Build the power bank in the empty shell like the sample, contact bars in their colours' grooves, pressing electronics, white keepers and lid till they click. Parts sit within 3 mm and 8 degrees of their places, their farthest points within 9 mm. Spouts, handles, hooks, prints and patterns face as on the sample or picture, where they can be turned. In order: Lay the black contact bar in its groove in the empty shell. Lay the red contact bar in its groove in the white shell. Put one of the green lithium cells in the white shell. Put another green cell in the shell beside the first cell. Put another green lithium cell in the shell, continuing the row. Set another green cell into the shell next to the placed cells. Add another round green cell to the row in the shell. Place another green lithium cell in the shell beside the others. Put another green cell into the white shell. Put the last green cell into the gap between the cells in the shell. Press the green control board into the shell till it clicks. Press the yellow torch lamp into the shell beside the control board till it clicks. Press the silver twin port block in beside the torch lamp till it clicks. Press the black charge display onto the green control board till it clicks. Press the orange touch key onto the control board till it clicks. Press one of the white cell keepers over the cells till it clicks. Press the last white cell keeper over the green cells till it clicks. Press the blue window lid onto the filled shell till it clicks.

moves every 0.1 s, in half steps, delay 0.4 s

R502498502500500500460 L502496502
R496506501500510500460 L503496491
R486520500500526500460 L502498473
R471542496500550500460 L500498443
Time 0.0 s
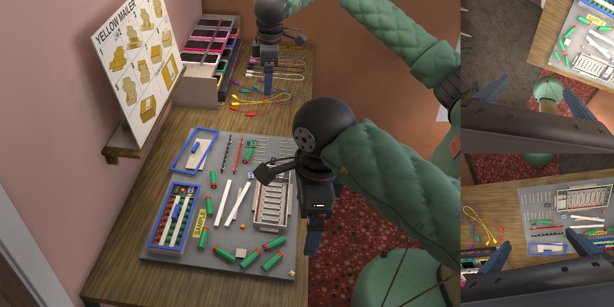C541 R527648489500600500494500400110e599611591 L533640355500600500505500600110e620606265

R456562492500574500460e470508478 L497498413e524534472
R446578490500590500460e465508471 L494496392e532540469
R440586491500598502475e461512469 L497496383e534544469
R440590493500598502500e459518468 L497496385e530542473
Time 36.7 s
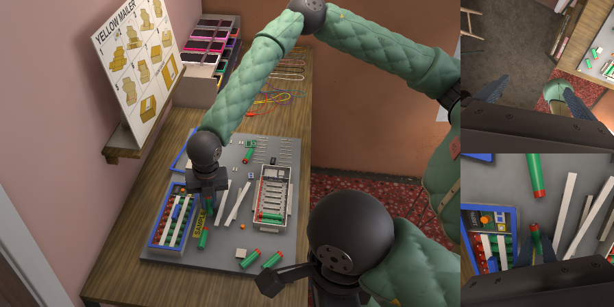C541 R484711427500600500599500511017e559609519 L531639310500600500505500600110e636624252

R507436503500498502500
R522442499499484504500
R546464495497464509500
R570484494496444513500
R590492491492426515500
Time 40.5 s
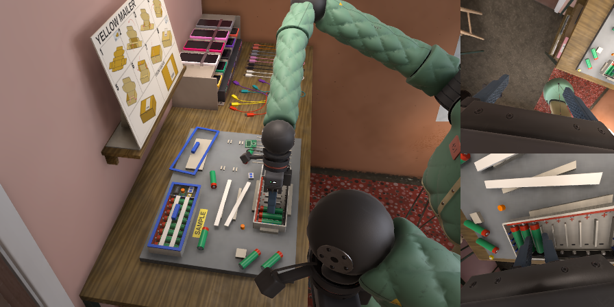C541 R528709421494596471518530594021e567614551 L531639310500600500505500600110e636624252

R498450514502490500500
R497460533504480499500
R487472565510458501500
R480480598514436500500
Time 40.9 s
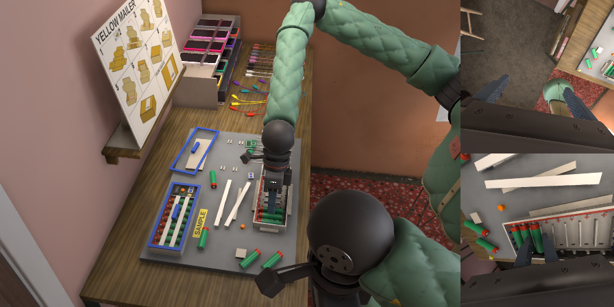C541 R528708421495596471518529594021e567613551 L531639310500600500505500600110e636624252

R476488621516422502500e514538553
R473492629517416506500e518530550
R474500627518414510500e519526546
R474506627518414511500e521528545
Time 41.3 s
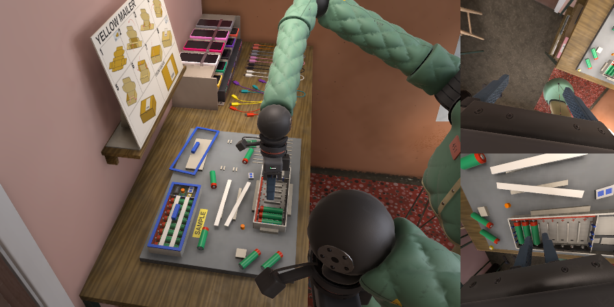C541 R526700428499597474503526597021e570613557 L531639310500600500505500600110e635624252

R475514621514418512500e525528549
R476518613512424512500e527528549
R484520583508444511500e519524536
R491518548505468507500
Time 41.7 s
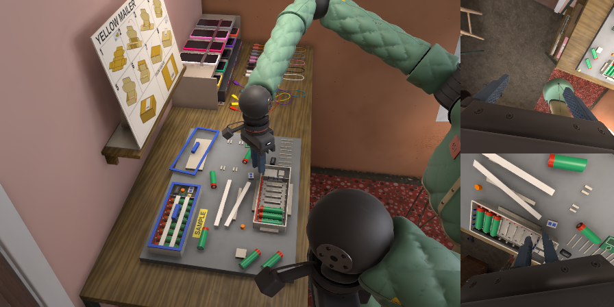C541 R520698454507599488446513583021e576619570 L531639310500600500505500600110e636624252

R495510521503484504500
R499502506
hold
R502498502
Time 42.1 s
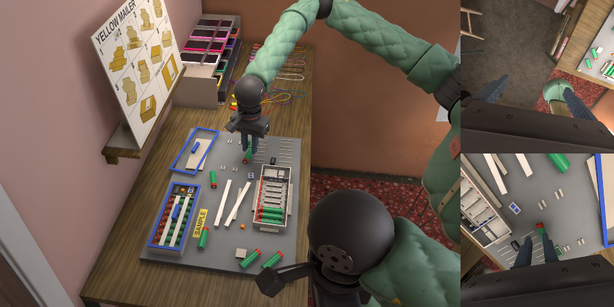C541 R515702477502600499411502545021e583624582 L531639310500600500505500600110e636624252

hold
hold
R502512502
R502524502
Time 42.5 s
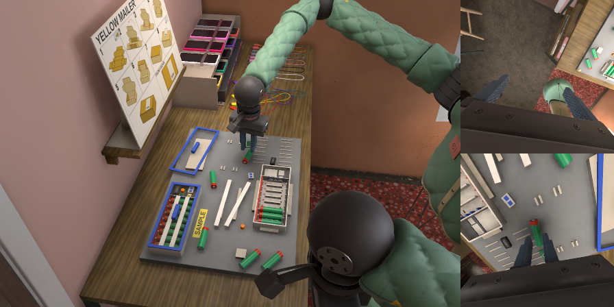C541 R514704479500600500408500539021e584625583 L531639310500600500505500600110e636624252

R502530502
R502524502
R502516502
R502506502
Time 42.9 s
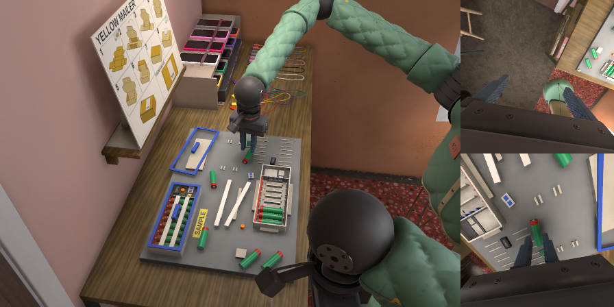C541 R514705479500600500408500539021e584626583 L531639310500600500506500600110e636624252

hold
R502498502
hold
hold
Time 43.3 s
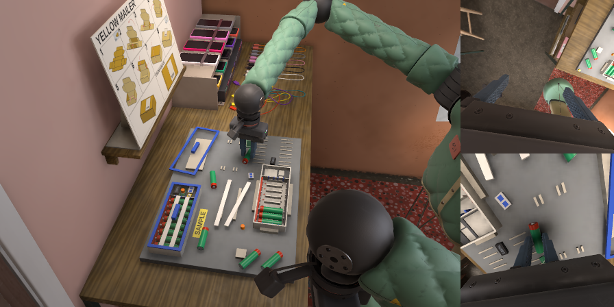C541 R514711479500600500408500539021e582628583 L531639310500600500505500600110e636624252

R502498502500500500497
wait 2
R502498502500500500497
hold
R502498502500500500497
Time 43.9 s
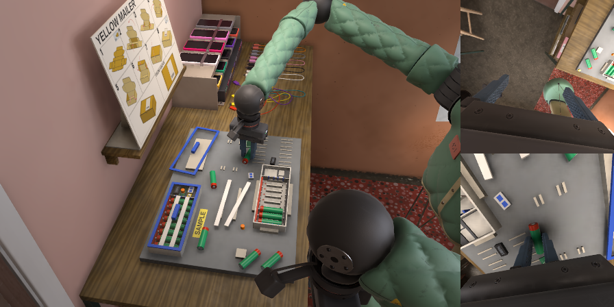C541 R514711479500600500408500539021e582629583 L531639310500600500505500600110e636624252

R502486502
R502468500
R506454485498512498500e494480485
R514452459495530495500
R521460426493554491500
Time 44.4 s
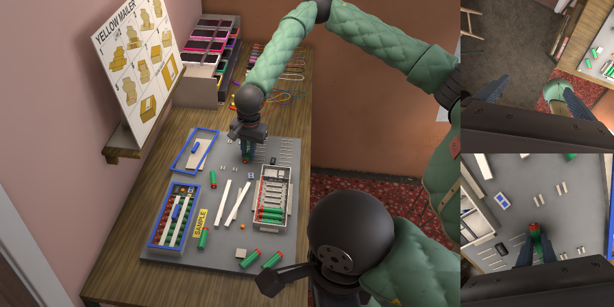C541 R514711479500600500408500539017e582629583 L531639310500600500505500600110e636624252

R531476394490578487500e458482437
R536488377486592486500e458484435
R538492375482594488500e463486441
R535494380481592493500e470482446
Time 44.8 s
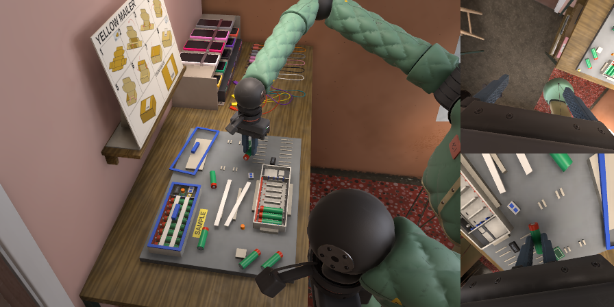C541 R516703473503600498415504553017e582624581 L531639310500600500505500600110e636624252

R535500384479588495500e476462437
R533506396482578499500e480456434
R523510424486558500500e482470446
R514514457490536501500
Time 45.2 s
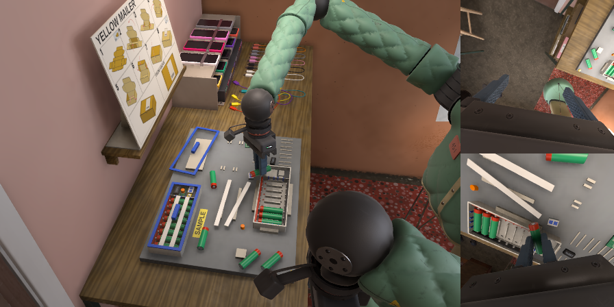C541 R523700447506599484466517592017e575620569 L530639310500600500505500600110e636624252

R506508485
R504500497498504500500
hold
hold
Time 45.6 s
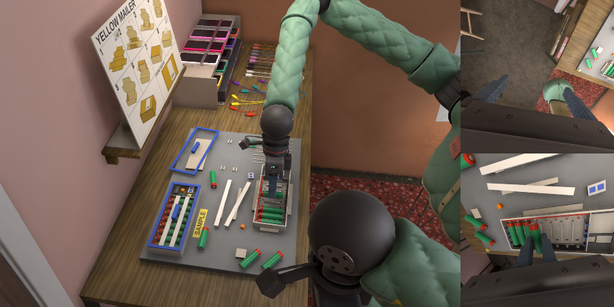C541 R528703428496596472515528595017e572610557 L531639310500600500505500600110e636624252

R502506502
R502516502
R502522502
R502520502
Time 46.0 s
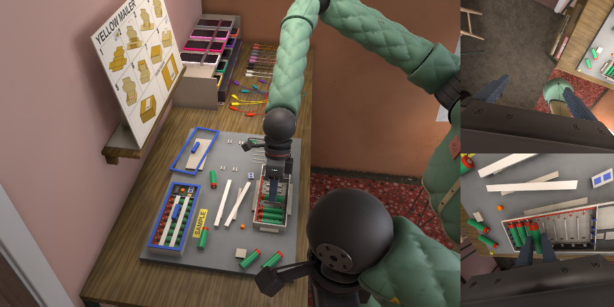C541 R529704427494596471519529594017e571610556 L531639310500600500505500600110e635624252

R503514504
R502506502
R502500502
hold
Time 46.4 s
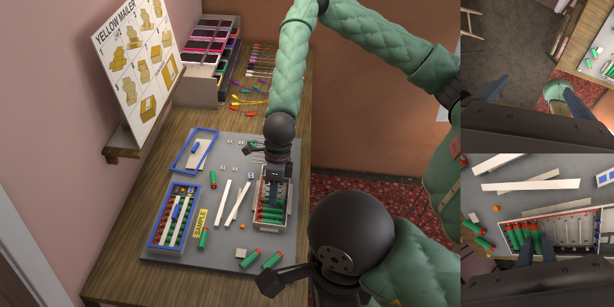C541 R529707426495596471518529594017e570611555 L531639310500600500505500600110e636624252

hold
R502498502500500500504
hold
hold
hold
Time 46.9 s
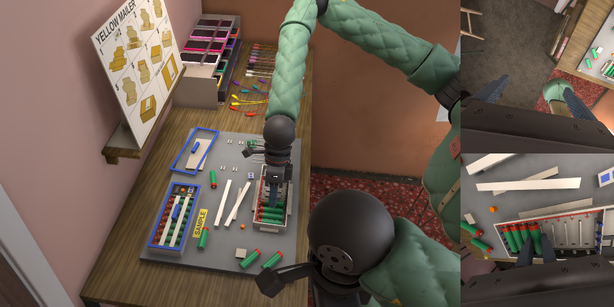C541 R529709427494596471518529594017e570612555 L531639310500600500505500600110e636624252

hold
hold
hold
R502476502
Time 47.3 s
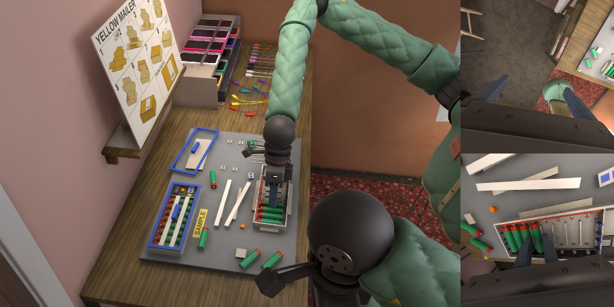C541 R529709427494596471518529594021e570612555 L531639310500600500505500600110e636624252

R500458500500502500500
R489452496502510500500
R476460487504524499500
R447470469510550497500e484456417
R421480455513576494500e474448377
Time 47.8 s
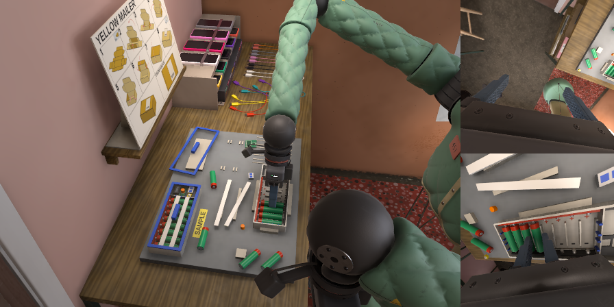C541 R529708427495596471518529594021e570612555 L531639310500600500505500600110e636624252

R405488445515590490500e468458355
R399494446512596488500
R399500446512596486500
R401504448510594486500
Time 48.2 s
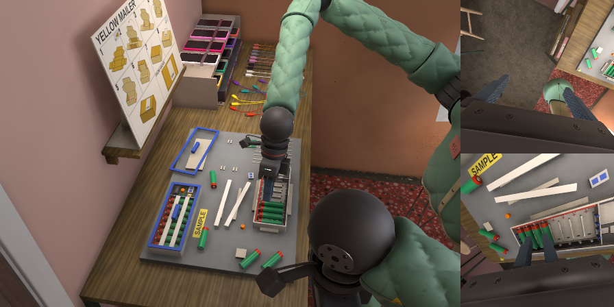C541 R523700423491597476537526589021e570604548 L531639310500600500505500600110e636624252

R403510448506594485500
R412516452502586486500
R432520464501566490500
R460518478499540494500
